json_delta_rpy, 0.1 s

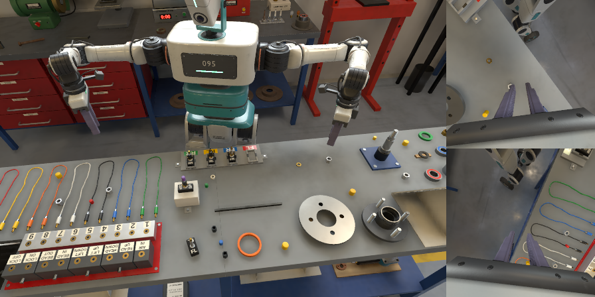R 359 -403 143, 0 0 -100, 88 48 0, 34. L 247 476 85, 0 -1 -100, -97 26 0, 29. Base. Camera 1007 204 797, -67 -13 -73, -16 99 -3

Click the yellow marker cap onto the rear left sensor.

{"left": {"position": {"x": -11.2, "y": 19.8, "z": -1.2}, "rotation": {"roll": 0.0, "pitch": 0.0, "yaw": 5.1}}}
